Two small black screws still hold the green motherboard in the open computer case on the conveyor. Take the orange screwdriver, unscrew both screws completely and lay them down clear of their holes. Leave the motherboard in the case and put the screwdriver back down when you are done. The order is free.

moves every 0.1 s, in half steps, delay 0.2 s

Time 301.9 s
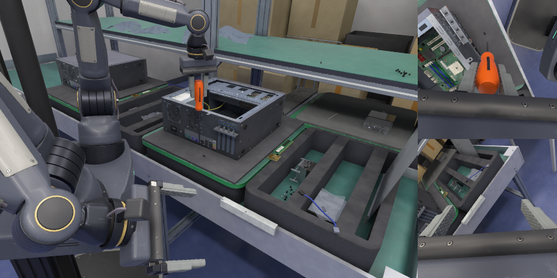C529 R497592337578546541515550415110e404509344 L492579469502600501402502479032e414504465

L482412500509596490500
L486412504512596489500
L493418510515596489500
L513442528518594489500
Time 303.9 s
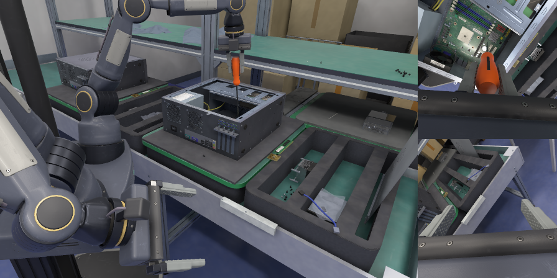C529 R497592337578546541515550415110e404509344 L528571502508600503596493471032e447515482

L503544508501522501500
L503536506
L502528504
L499516504
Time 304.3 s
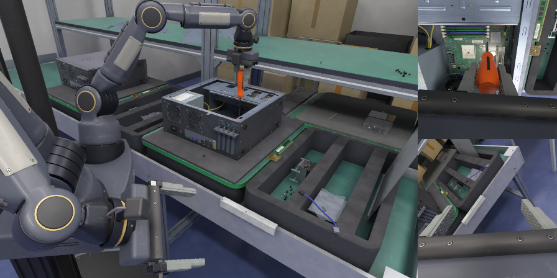C529 R496592337578546541515550415110e404509344 L532583504502600503574501433032e455520484

hold
L497498500
hold
hold
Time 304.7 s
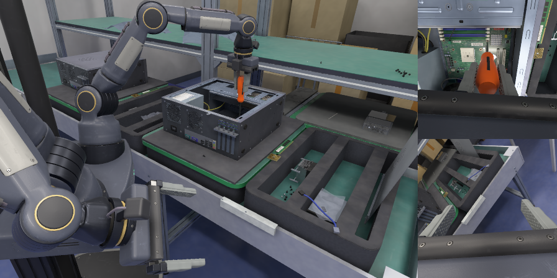C529 R496592337578546541515550415110e404509344 L532587505502600504574501433032e455521484

hold
L500502503
L502508504
L502514504
L500514503
L499508501
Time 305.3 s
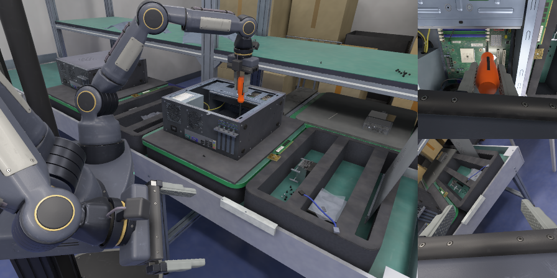C529 R496592337578546541515550415110e404509344 L533588505502600504574501433032e456521484

L497506500499494499500
L500506500497456497500
L500506500497412497500
L501506499498392496500e510504471
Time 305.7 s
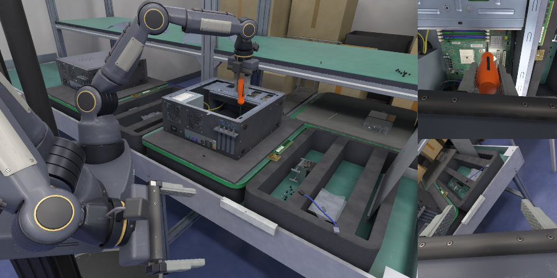C529 R496592337578546541515550415110e404509344 L533589505502600504574501433032e456521484

L500506500497388494500
L501506501497386494500
L500506503496388496500e511508475
L500506503497388494500
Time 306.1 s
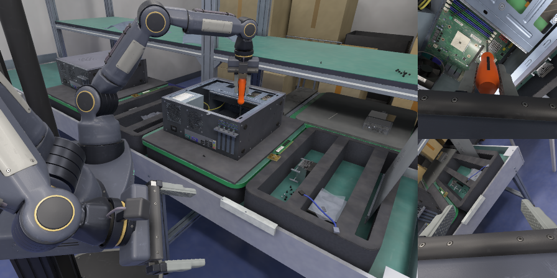C529 R496592337578546541515550415110e404509344 L533589505502600504600498500032e458522480

L500506503498386496500
L500506503498388496500
L500506503496386496500e511512472
L497506503497388494500
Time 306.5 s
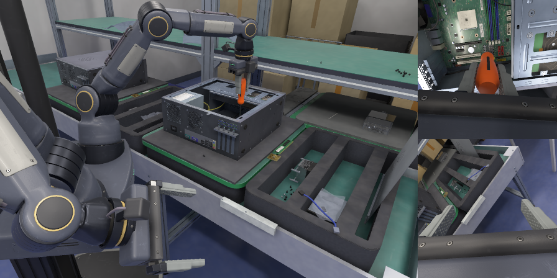C529 R496592337578546541515550415110e404509344 L534589506502600504568496573032e460523475

L499506501498388496500
L497506503497386497500
L497506503496388496500e514516475
L496506502496388496500
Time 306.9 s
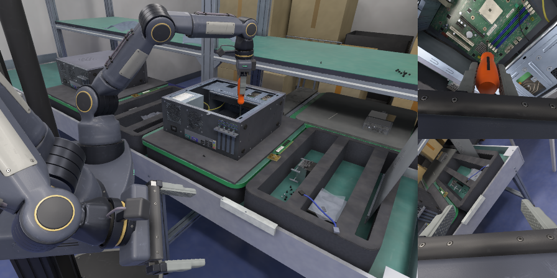C529 R496592337578546541515550415110e404509344 L534589506503600504491496600032e462525470

L497506500497388497500
L497506500497390497500
L496506502496388496500e513516474
L494506500496388496500
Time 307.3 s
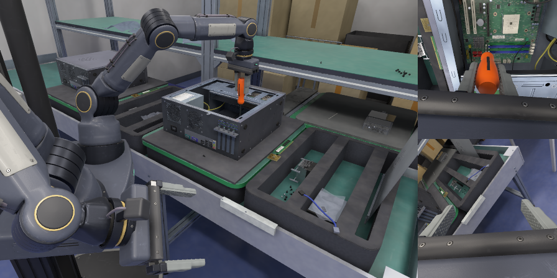C529 R496592337578546541515550415110e404509344 L533589506503600504421500561032e464528465

L496506499497388497500
L496506499497390497500
L496506499496386496500e514522478
L496506499496386496500
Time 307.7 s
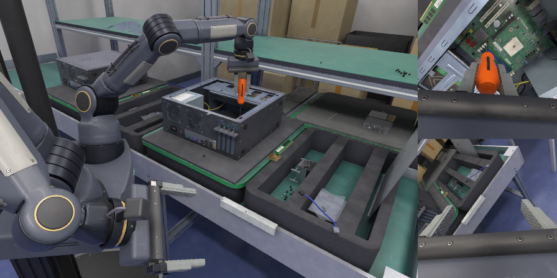C529 R496592337578546541515550415110e404509344 L533589506503600504401503483032e467531461

L497506497496386496500
L499506499496390496500
L499506499496396496500e515524484
L499506499497432497500
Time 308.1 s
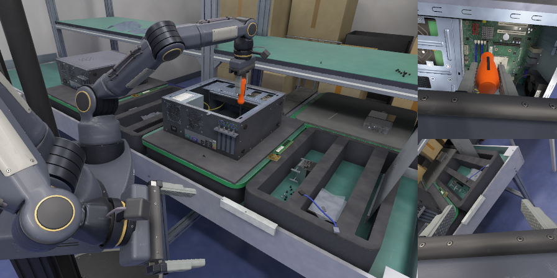C529 R497592337578546541515550415110e404509344 L533589506503600504447505415032e469535457

hold
hold
hold
L497498500
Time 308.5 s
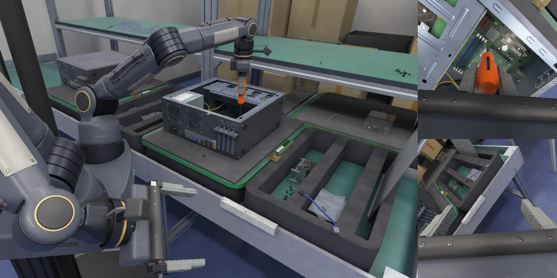C529 R496592337578546541515550415110e404509344 L533589506502600504493504400032e471538455

L497492500499506499500
L497490500500542500500
L497492503500582503500
L497496503502602504500e492486515
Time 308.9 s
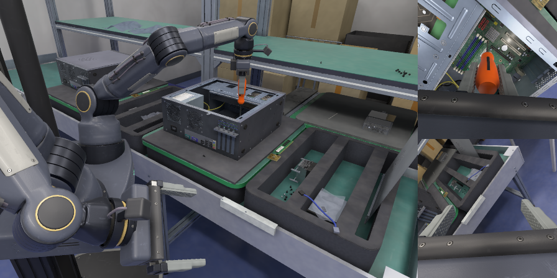C529 R497592337578547541515550415110e404509344 L533588506503600504488504401032e470538455

L499498504503606503500
L499500501503604503500
L499498501503606503500
L500498503503606503500e492488517
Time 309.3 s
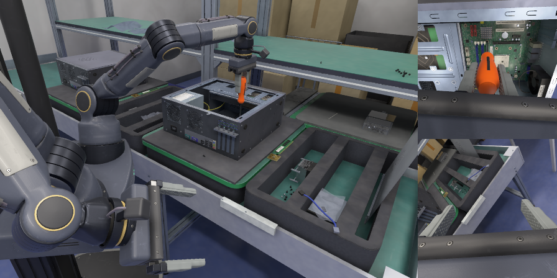C529 R497592337578546541515550415110e404509344 L533588506503600503424504435032e468534458

L500498503503606503500
L499498501504606504500
L499496501504604504500
L500498500503604503500e492490517
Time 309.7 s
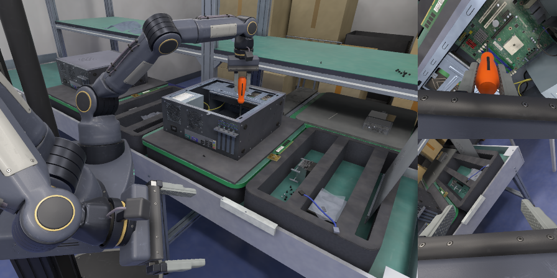C529 R497592337578546541515550415110e404509344 L533588506503600503400502509032e466531461

L500498500502604504500
L500500500502606504500
L499498501503606503500
L497498500503606503500e491488516
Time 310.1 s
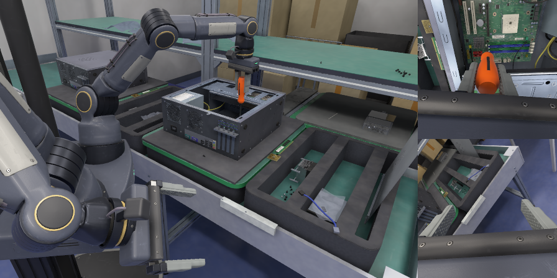C529 R496592337578546541515550415110e404509344 L534588506502600504429499570032e464528466

L497498497503604503500
L499500499503604503500
L497498500504606504500
L497498500504606504500e494496519
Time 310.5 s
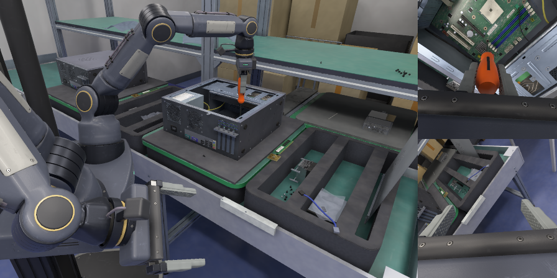C529 R497592337578546541515550415110e404509344 L534588506503600503509496599032e462525470

L499498499503604503500
L497498497502606504500
L496498499502606504500
L496498502503606503500e492494517
